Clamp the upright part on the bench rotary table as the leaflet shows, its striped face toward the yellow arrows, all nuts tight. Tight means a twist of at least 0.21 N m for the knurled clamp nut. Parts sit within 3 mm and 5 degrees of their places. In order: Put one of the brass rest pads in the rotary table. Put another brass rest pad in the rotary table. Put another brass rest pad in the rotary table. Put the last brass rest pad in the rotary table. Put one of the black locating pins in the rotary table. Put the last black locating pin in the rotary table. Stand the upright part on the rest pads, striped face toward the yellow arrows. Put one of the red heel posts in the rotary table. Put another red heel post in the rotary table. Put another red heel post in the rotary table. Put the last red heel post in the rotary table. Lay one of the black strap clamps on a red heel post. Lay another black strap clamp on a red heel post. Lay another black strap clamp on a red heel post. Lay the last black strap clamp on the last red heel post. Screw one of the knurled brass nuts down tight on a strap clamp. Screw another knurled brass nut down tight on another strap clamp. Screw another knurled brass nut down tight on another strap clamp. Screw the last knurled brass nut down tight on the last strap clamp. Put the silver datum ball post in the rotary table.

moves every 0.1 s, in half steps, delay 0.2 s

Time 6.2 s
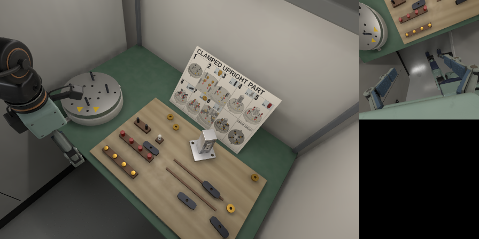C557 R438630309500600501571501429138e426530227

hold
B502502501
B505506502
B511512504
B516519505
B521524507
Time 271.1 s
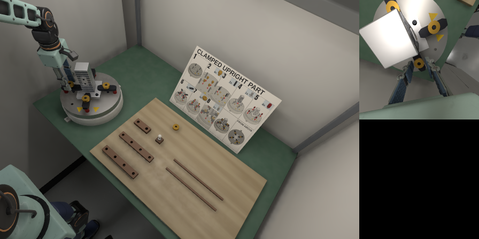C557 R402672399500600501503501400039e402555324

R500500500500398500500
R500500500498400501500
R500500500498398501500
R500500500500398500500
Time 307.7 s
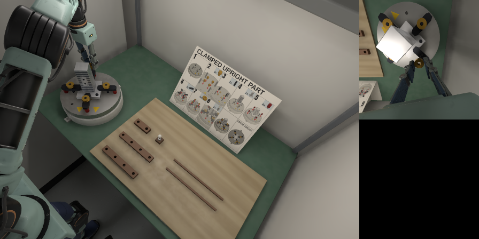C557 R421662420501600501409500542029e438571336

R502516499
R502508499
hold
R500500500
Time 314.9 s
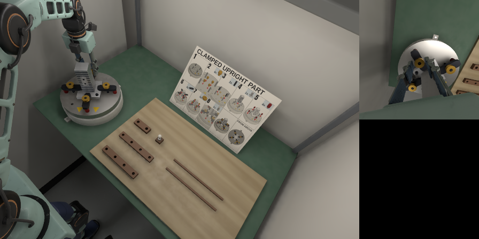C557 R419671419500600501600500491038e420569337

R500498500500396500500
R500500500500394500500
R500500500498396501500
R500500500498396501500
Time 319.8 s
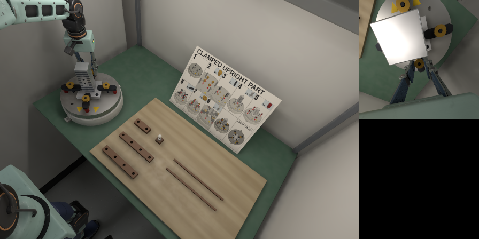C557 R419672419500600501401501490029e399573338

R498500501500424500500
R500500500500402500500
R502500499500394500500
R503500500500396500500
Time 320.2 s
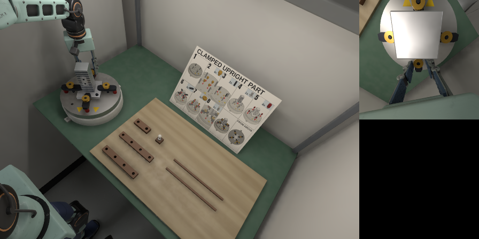C557 R419672419500600501410501457038e401572338

R501500502500396500500
R500500500500394500500
R499500498498396501500
R500500500498394501500
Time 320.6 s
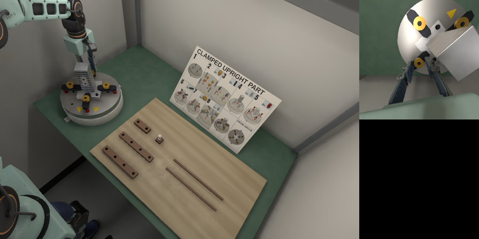C557 R419672419500600501469501405038e407570338

R501500502500394500500
R500500500500394500500
R499500498500394500500
R500500500500394500500
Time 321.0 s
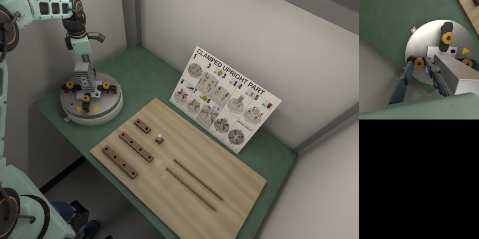C557 R419672419500600501547501412038e413569337

R502500499500394500500
R500500500500394500500
R500500500498394501500
R500500500497394500500
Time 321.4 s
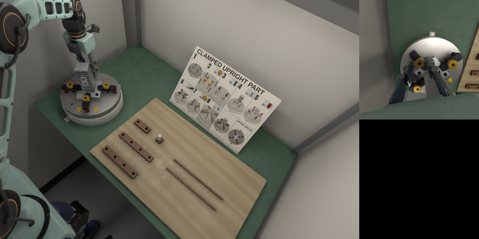C557 R419672419500600501596500473038e419568337

R500502500500396500500
R500500500500396500500
R502500499500394500500
R500500500500394500500
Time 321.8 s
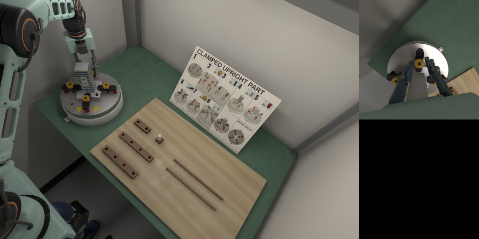C557 R419672419500600501586499551038e424569337

R500500500500394500500
R500500500500396500500
R500502500498394501500
R500500500498394501500
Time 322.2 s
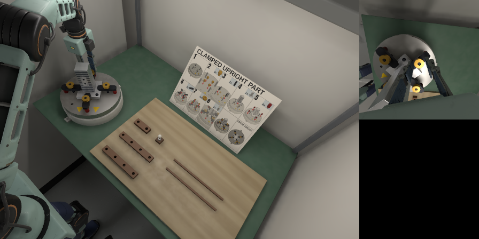C557 R419672419500600501523499597038e430570337

R500500500500394500500
R500500500500404500500
R500500500500440500500
R501500502500478500500
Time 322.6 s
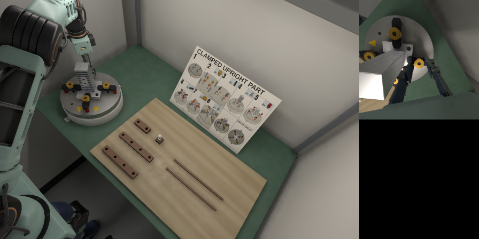C557 R419672419500600501445499584038e435573337

hold
hold
hold
hold
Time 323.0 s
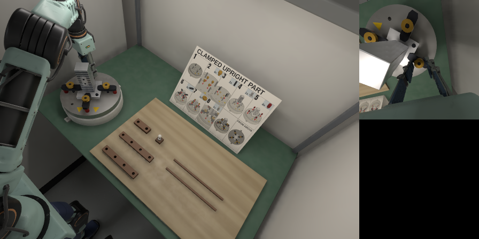C557 R419672419500600501425500566038e437574338

R500500500500524500480
R500500500500550500500
R500500500500574500500
R500500500502594499500
R500500500502604499500
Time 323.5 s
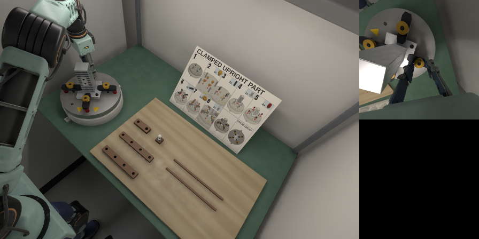C557 R419672419500600501438500579032e436573338

R500500500500606500500
R500500500500604500500
R500500500502606499500
R499500498500606500500
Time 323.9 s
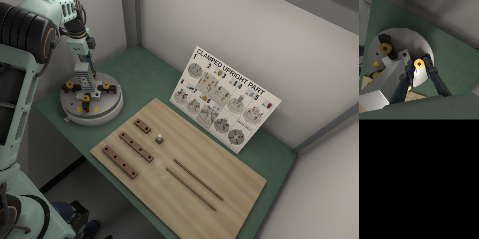C557 R419672419500600501509499600029e431571337

R499500498500606500500
R499500498502606499500
R499500498500606500500
R499500498500604500500
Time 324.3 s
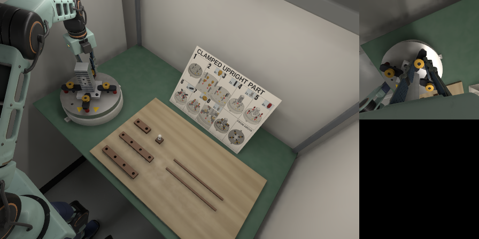C557 R419672419500600501578500562029e425570337

R499500498499606498500
R499500498499604498500
R499500498500606500500
R499500498500606500500
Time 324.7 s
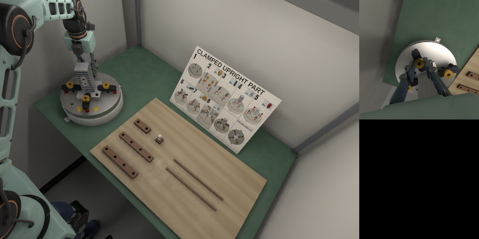C557 R419672419500600501599500486029e420569337

R497500500500604500500
R497500500500606500500
R497500500500606500500
R497498500500606500500
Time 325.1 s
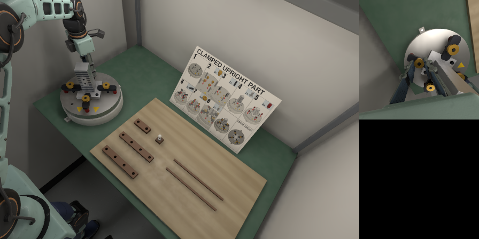C557 R419672419500600501559501419029e414569337

R497498500500606500500
R497498500500606500500
R497498500500606500500
R497498500500606500500
